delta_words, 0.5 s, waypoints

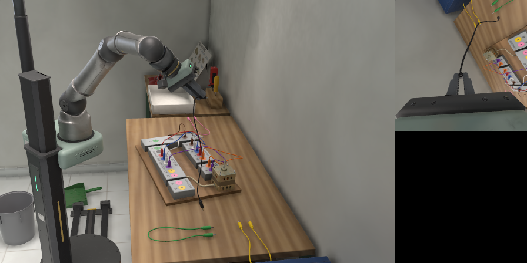R 31 461 1248, 70 69 17, -70 63 33, 11. Base. Camera 1805, 2 43 90, 100 -5 0

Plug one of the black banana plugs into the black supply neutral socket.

R left 49 up 72 away 38 tipnear 18 ccw 19 tipright 3 close 11
